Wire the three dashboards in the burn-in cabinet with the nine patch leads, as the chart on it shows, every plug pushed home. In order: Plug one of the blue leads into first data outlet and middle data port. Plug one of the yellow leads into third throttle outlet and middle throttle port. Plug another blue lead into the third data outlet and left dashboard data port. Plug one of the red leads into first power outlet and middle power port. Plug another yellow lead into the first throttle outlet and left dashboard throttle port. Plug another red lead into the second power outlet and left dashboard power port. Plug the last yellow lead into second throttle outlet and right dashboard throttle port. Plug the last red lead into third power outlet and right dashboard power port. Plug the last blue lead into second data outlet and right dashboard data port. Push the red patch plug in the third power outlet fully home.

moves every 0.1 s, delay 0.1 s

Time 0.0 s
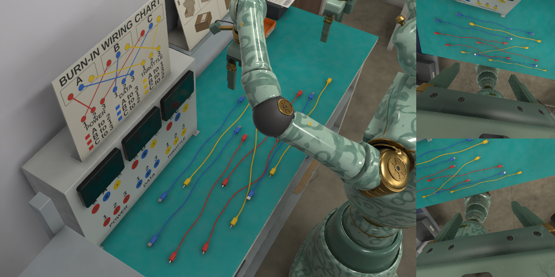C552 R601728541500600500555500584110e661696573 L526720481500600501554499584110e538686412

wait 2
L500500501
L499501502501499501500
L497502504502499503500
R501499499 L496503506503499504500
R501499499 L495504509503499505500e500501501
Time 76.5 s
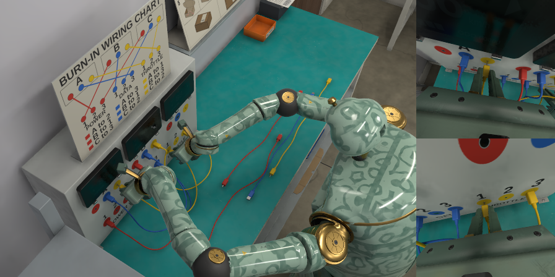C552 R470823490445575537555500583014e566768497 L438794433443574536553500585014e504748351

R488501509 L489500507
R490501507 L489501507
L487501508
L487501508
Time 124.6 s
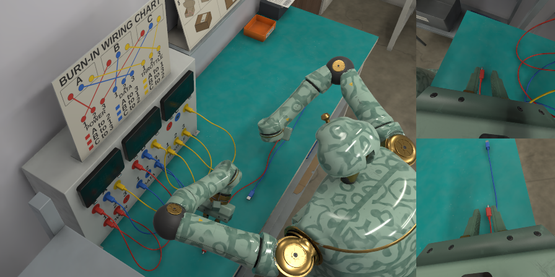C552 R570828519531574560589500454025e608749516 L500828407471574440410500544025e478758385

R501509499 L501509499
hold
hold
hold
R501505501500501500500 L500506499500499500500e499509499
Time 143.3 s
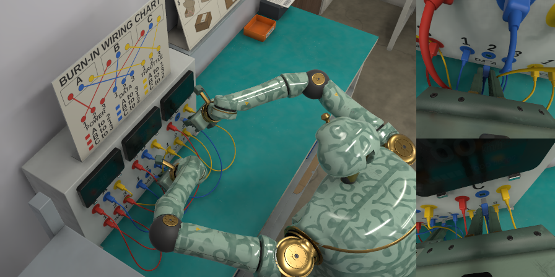C552 R484795502444574537555500584014e585747499 L459824461443574535552500585014e477756376

R495499502 L494499504
R496499503 L495499503
R497499502 L496499503
R497499501 L497499502
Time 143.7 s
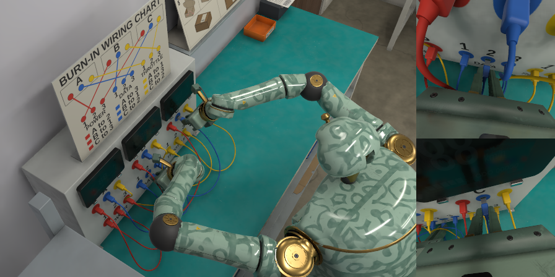C552 R482795503444574537555500584014e584748497 L456823463443574535552500585014e477756377

R498499500 L495499503
R499499501 L493499504
R497499502 L492499505
R494500504 L491499506
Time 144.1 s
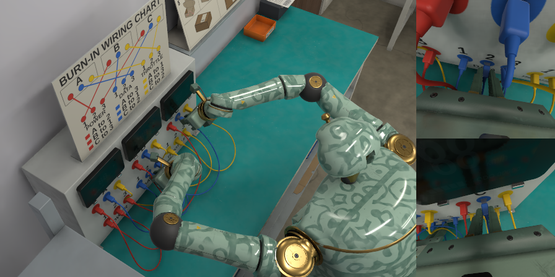C552 R481794503444574537555500584014e583749497 L455823464443574535552500585014e477757378

R491500506 L489500507
R490500507 L488500507
R489501507 L489500506
R487501509
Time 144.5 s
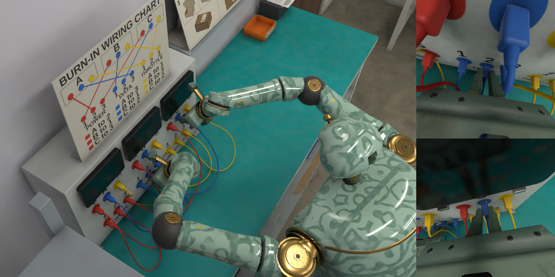C552 R480794504445575536555500583014e581750495 L454823465443575535553500585014e477757379

R489501507
L490500507
R490501507
hold
R491501506 L491500506
R495501503 L496500503
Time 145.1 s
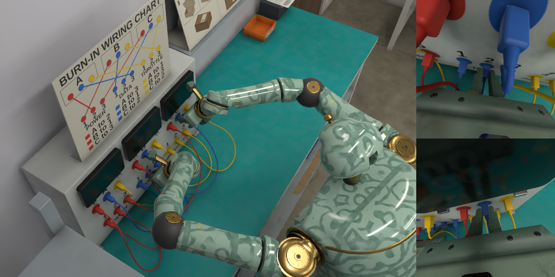C552 R479794505445576536555500584014e580751494 L454823465444575535552500585014e477757379

R501501500501500502511 L501500500501500501511
R502501499 L501500499
L501500499
hold
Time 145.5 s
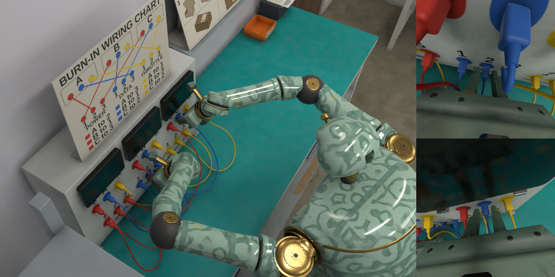C552 R479795505444575537555500583025e581750495 L453824465443574535552500585025e477757378

L502499499
R503496498 L504495498
R506491496 L508489495
R512484492 L515479490
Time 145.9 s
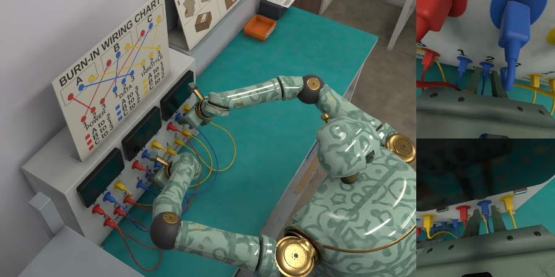C552 R480795505444574537555500584025e582749496 L454823464443574535552500585025e477756378

R517480489 L522471486
R521480487e516484509 L526464484
R524482485e516484509 L527461483
R528486483e518484510 L527460483
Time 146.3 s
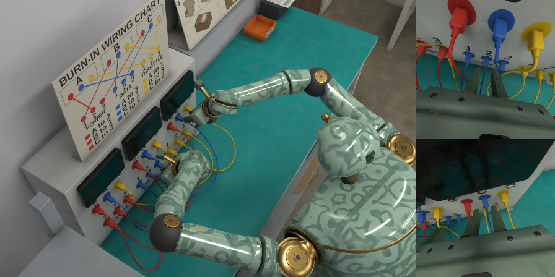C552 R486787500444574537555500584025e587743498 L462812459443574536553500585025e478750373

R531488480 L528459482
R532489480 L528459482
R530492481 L526462483
R522494486 L520471488
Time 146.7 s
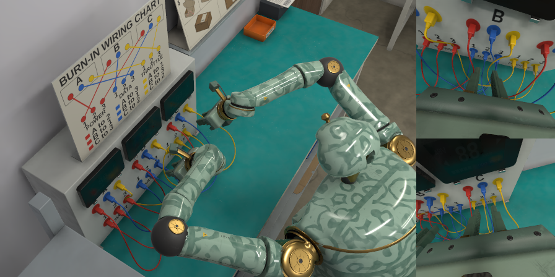C552 R498782493444574537555500584025e595736502 L473796452443574536553500585025e481740366

R515496490 L514480492
R508498495 L507490496
hold
hold
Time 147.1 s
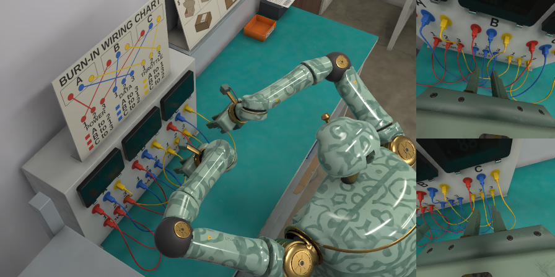C552 R505781489444574537555500584025e599733503 L480787448443574535553500585025e483735363

hold
L501499499
R501499499
R500499498
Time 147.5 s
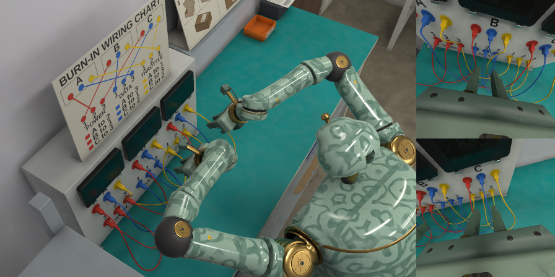C552 R505781489444574537555500584025e599733503 L480787448443574535553500585025e483734363

hold
hold
hold
L496501496
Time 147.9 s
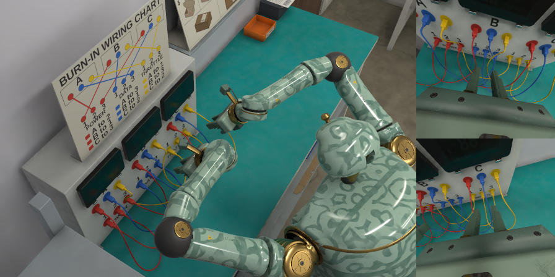C552 R505781488444574537555500584025e598733503 L480787448443574535553500585025e483734363

L490504490
L482507483501500501500
L475510478502500502500
L471513477502500502500
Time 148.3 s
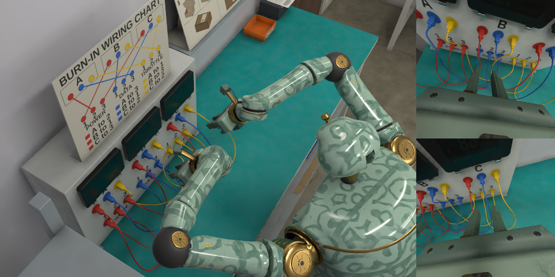C552 R505781488444574537555500584025e598733503 L474789443442573536553500585025e482737358

L470516480501501502500
L470521487501501503500
L470525495
L470527501501500502500
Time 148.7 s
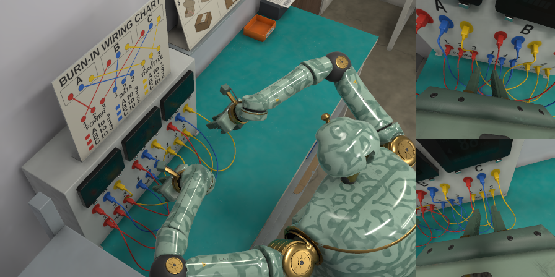C552 R505781488444574537555500584025e598733503 L461797437440571538554500584025e480746346

L471527505502500502500
L472526509502500503500
L474523512
L480517512501500502500
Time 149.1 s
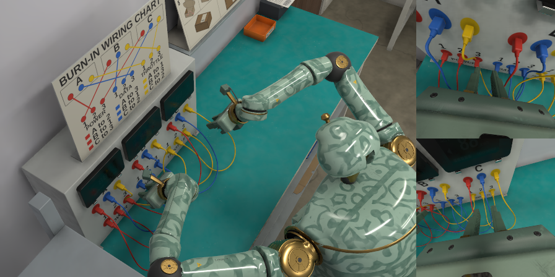C552 R505781488444574537555500584025e598733503 L449808439438568539554500584025e478753347

L487510509
L494504504
hold
hold
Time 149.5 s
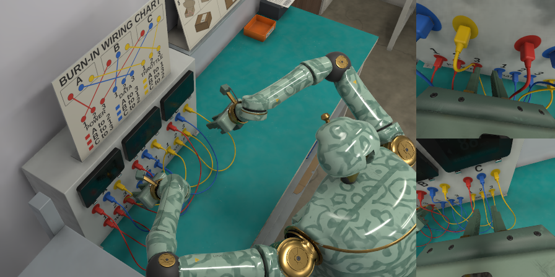C552 R505781488444574537555500584025e598733503 L444812442437567540553500584025e477755351

L500499501
L498500501
L497501502
L496501503
L496501503
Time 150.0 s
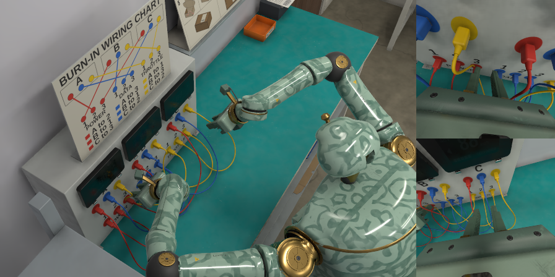C552 R505781488444574537555500584025e598733503 L443813443438567540554500584025e477756351

L495501502
L495501502
L495501501
L495501501
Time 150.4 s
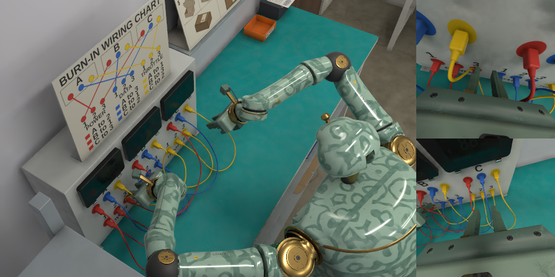C552 R505781488444574537555500584025e598733503 L441814444438567540554500584025e477756353

L496500499
L497500498
L497500496
L496500495e501497496
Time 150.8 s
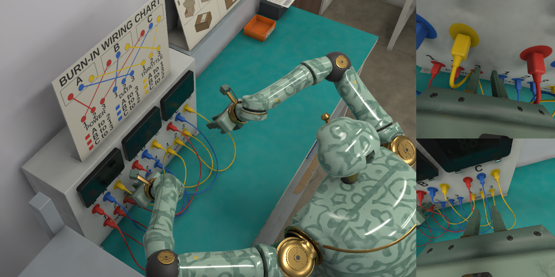C552 R505781488444574537555500584025e598733503 L439814444438567540554500584025e477757353

L496499494
L497499494
L498499494
L497499495
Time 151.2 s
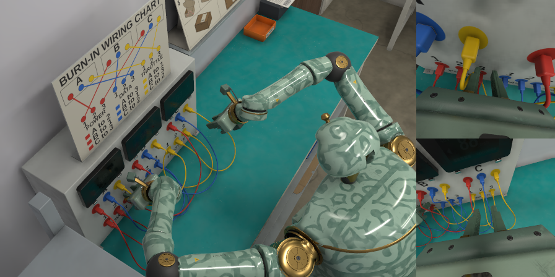C552 R505781488444574537555500584025e598733503 L437814442438567540554500584025e477756351

L497499495
L497499494
L497499493
L497499493
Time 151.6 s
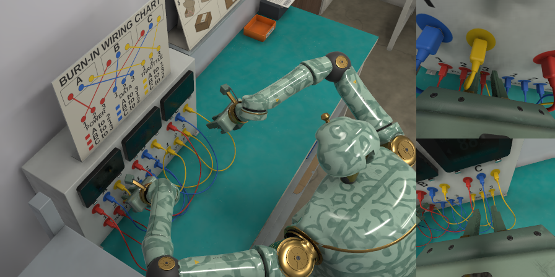C552 R505781488444574537555500584025e598733503 L436814440438567540554500584024e477757349

L497498494
L497498494500500501500
L497499493
L497499494
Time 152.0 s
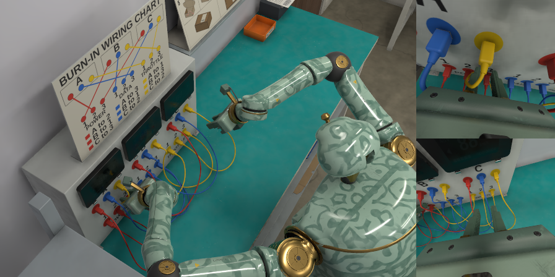C552 R505781488444574537555500584025e598733503 L435814438438567540554500584024e478757347

L499499496
hold
L500500498
hold
L500501498
L500502498501499500500
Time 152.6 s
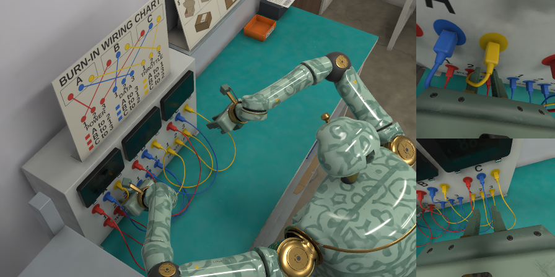C552 R505781488444574537555500584025e598733503 L434814437437567540554500584024e478757346

L501504497501498501500
L501505496501498501500
L501507497501498501500
L501507497501498501500
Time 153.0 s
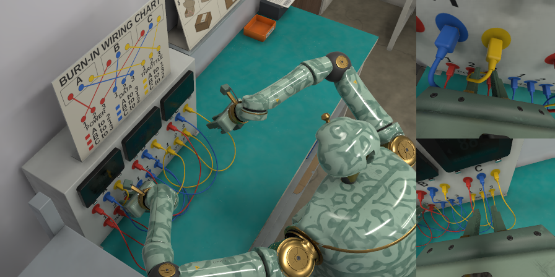C552 R505781488444574537555500584025e598733503 L434815436436566539552500585024e478758345

L500507497501498501500
L499506497
L499506497500498500500
hold
